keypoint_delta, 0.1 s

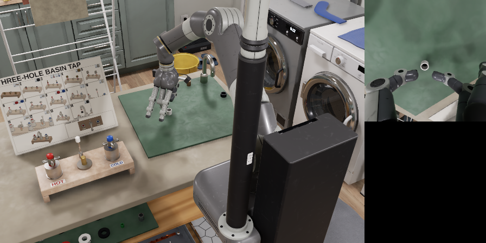R -76 988 1410, 0 100 0, -42 0 -91, 30, tips 0 -28 158, 30 124 157, 0 25 160, -30 125 157. Base. Camera 1054, -1 61 79, 100 2 0

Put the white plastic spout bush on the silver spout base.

R500502500497500495501500503t500500500i500500500m500500500r500500500 B500500500
